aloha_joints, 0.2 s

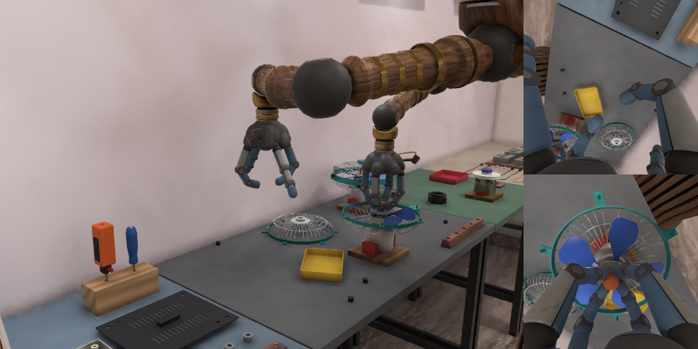R joints 27 79 -111 122 69 -79 2, 462 0 174, -1 -1 -100, -13 99 -1, 21, tips 0 -20 178, 20 -3 178, 5 21 178, -20 5 178. L joints 75 83 -94 116 82 -90 -73, 578 422 298, 0 -1 -100, 40 92 -1, 46, tips 0 33 163, 146 0 157, 0 -33 163, -144 0 160. Torso joints 475. Base. Camera -298 1415 653, 65 -72 -24, -74 -67 0
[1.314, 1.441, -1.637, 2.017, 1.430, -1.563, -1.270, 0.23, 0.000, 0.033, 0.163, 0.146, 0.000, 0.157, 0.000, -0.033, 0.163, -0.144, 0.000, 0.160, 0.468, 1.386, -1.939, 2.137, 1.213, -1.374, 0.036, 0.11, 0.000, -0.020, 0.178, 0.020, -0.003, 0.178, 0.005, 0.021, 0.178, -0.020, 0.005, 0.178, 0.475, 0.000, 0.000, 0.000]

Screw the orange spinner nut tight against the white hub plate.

[1.314, 1.443, -1.635, 2.018, 1.433, -1.564, -1.269, 0.24, 0.000, 0.033, 0.163, 0.145, 0.000, 0.158, 0.000, -0.033, 0.163, -0.147, 0.000, 0.157, 0.490, 1.333, -1.905, 2.144, 1.183, -1.434, 0.446, 0.03, 0.000, 0.001, 0.166, -0.011, 0.004, 0.158, -0.005, -0.009, 0.158, 0.008, -0.005, 0.160, 0.473, 0.000, 0.000, -0.001]
